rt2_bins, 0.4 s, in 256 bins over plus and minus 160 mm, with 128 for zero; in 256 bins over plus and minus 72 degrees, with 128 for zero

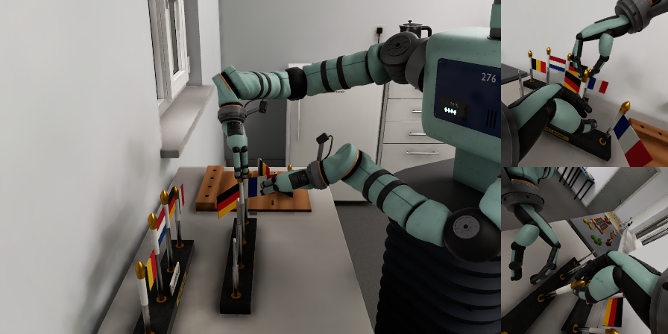R 506 -231 203, 0 -2 -100, 33 94 -2, 8, tips 12 28 104, 21 48 106, 6 49 105. L 431 -232 153, 17 -83 -53, -98 -20 0, 13, tips 13 -27 104, 18 -52 106, 4 -52 105. Base. Camera 841 601 589, -37 -85 -38, -92 40 -1

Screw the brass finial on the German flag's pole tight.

0 128 128 128 128 128 48 255 129 126 129 128 128 128 128 128 128 128 128 128 128 128 128 213 128 128 128 128 128 128 128 128 128 128 128 128
